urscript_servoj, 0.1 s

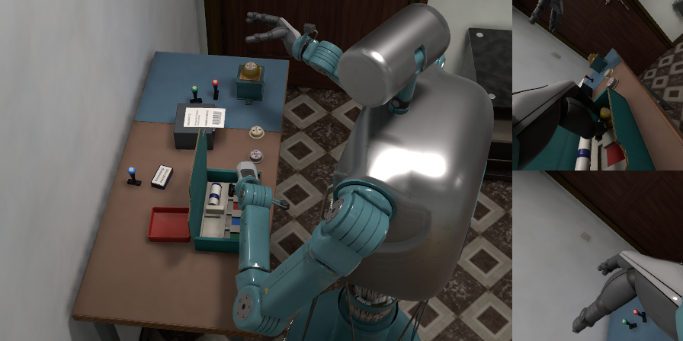R joints 4 23 3 138 -12 -56 129, 504 -322 1174, 93 37 5, 37 -92 -14, 96, tips 15 -12 123, 21 106 124, 4 106 125. L joints 32 26 -64 112 17 -45 11, 404 -30 887, 30 -18 -94, -46 83 -31, 4, tips 15 -32 124, 16 -56 126, 7 -45 64. Torso joints 369. Base. Camera -39 905 2213, 25 -58 -77, -92 -39 0
servoj([0.0686, 0.4010, 0.0490, 2.4065, -0.2148, -0.9767, 2.2500]) # right
rq_move(0) # right
set_thumb([0.015, -0.012, 0.123]) # right
set_index([0.021, 0.106, 0.124]) # right
set_middle([0.004, 0.106, 0.125]) # right
servoj([0.5544, 0.4606, -1.1253, 1.9477, 0.2963, -0.7877, 0.1959]) # left
rq_move(245) # left
set_thumb([0.015, -0.032, 0.124]) # left
set_index([0.016, -0.056, 0.126]) # left
set_middle([0.007, -0.045, 0.064]) # left
set_torso([0.369])
set_base([0.000, 0.000, 0.0000])

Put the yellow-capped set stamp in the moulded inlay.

rq_move(240) # left
set_thumb([0.015, -0.030, 0.124]) # left
set_index([0.016, -0.057, 0.126]) # left
